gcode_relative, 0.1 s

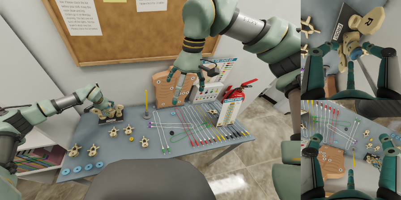R 432 -133 1220, 0 0 -100, 0 100 0, 142, tips 0 -82 147, 71 41 147, -71 41 147. L 594 307 922, 35 6 -93, 33 93 18, 67, tips 0 41 147, 36 -21 147, -36 -21 147. Base. Camera 109 -1 1469, 72 -1 -69, -2 -100 0

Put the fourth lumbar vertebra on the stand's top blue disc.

T2 G91 G1 X-13.8 Y-8.1 Z1.3 A-0.3 B1.0 C0.0 S67.1
